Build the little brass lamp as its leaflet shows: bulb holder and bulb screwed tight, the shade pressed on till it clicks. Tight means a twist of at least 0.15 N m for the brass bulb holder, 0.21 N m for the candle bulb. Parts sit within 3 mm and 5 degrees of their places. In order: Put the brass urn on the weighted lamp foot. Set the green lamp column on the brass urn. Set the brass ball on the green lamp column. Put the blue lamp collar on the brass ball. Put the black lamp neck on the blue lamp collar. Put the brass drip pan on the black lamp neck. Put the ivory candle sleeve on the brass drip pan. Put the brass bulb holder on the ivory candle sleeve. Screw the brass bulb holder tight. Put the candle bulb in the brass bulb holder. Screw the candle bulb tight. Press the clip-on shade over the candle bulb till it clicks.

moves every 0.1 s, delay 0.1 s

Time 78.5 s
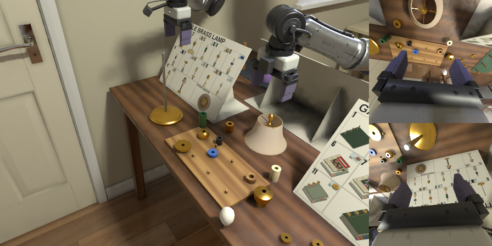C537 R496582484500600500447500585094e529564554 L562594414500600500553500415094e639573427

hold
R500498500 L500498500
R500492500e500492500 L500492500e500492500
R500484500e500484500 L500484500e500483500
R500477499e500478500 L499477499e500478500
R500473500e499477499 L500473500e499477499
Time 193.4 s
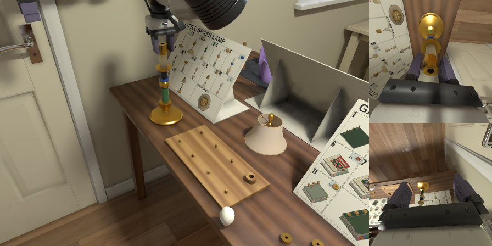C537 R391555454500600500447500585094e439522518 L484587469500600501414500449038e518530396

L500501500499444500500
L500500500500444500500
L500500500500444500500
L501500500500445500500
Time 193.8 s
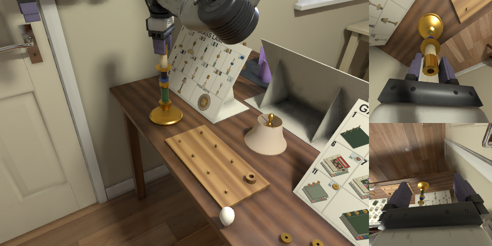C537 R390555454500600500447500585094e440522518 L484587469500600500478500402038e527539400

L500500501500445500500e522520517
L500500501500444500500
L500500500499444500500
L500501500499448500500
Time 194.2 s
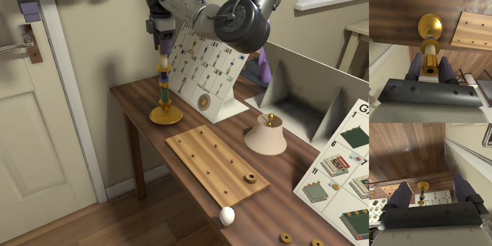C537 R391555454500600500447500585094e440522518 L484587469500600501555500417038e537548407

L500501500500467501500e512510513
L500500500500487501500
hold
hold
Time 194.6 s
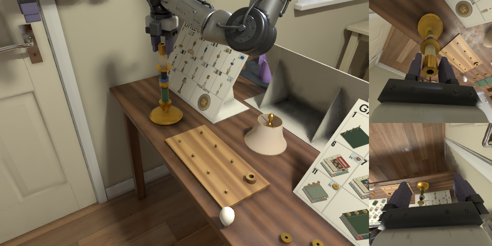C537 R391555454500600500447500585094e440522518 L484587469500600500589500453038e542553413

L500500501500501500485
hold
hold
hold
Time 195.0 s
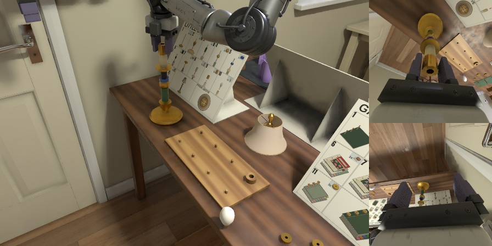C537 R391555454500600500447500585094e439522518 L484587469500600500588500453032e542553413

hold
hold
L500500500500504500500
L500500500500523500490
L500500500500543500500
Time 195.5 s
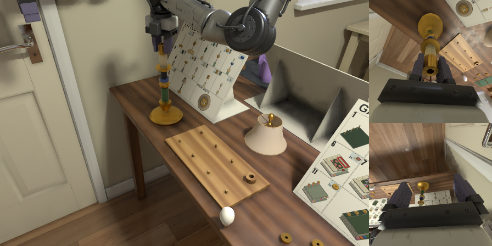C537 R391555454500600500447500585094e439522518 L484587469500600500587500451029e542553413

L500500500500554500500
L500501500500557500500e475478478
L500501500500557500500
L500501500500557500500
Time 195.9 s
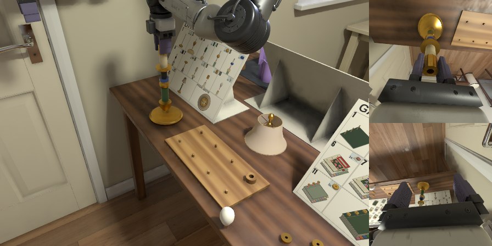C537 R391555454500600500447500585094e440522518 L484587469500600500535500406029e534546405

L500501500500557500500
L500501500500557500500e476476487
L500501500500556500500
L500501501500557500500
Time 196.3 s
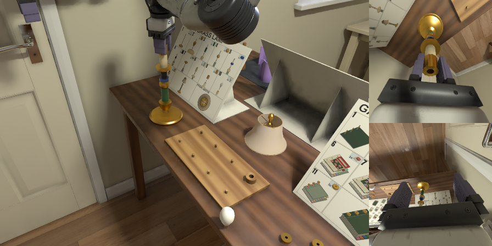C537 R391555454500600500447500585094e440522518 L484587469500600500455500410029e524537398

L500501501500557500500
L500501501500557500500
L500501501500557500500e478474497
L500501501500557500500
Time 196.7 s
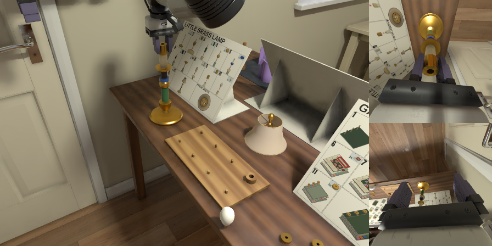C537 R391555454500600500447500585094e440522518 L484587469500600500404500471029e516527395

L500502501500556500500
L501502501500556500500
L501502501500557500500
L501502501500557500500
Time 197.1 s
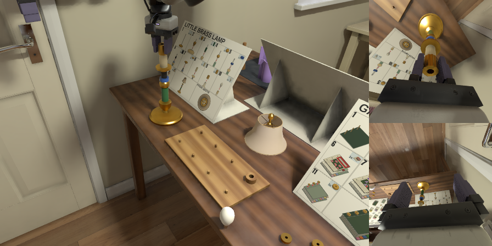C537 R390555454500600500447500585094e440522518 L484587469500600500413500550029e507516395

L501502501500557500500
L501502501500556500500e483475508
L501502500500548500500
L501502500500538500500
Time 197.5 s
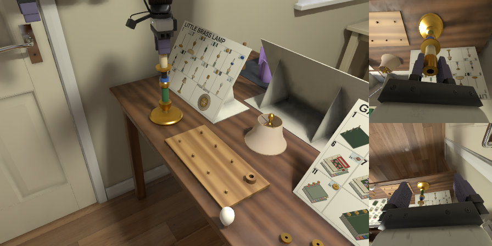C537 R390555454500600500447500585094e440522518 L484587469500600500477500597029e500506397

L501502500500522500500
L501502500500509500500
hold
hold
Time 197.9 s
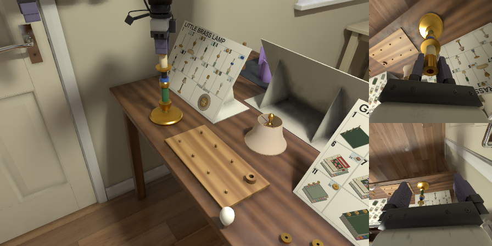C537 R390555454500600500447500585094e440522518 L484587469500600500512500599029e498502399

L501502500500500500520
hold
hold
hold
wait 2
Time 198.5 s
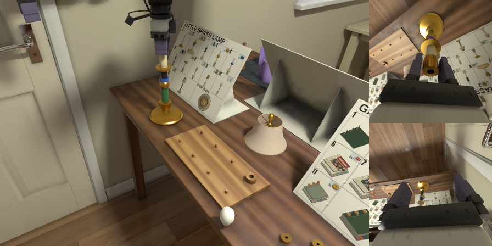C537 R391555454500600500447500585094e439522518 L484588469500600500512500599041e498502399

hold
hold
L500498500
L500486500
L500473499
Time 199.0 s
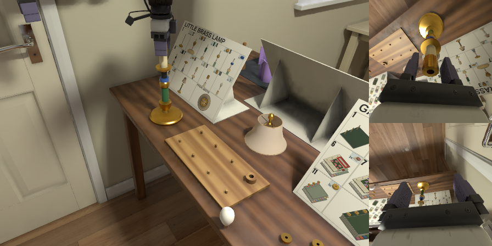C537 R391555454500600500447500585094e439522518 L484587469500600500512500599049e498502399

L501466495500497500500
L504469487500493500500
L510489473500490500500
L516510459500488500500
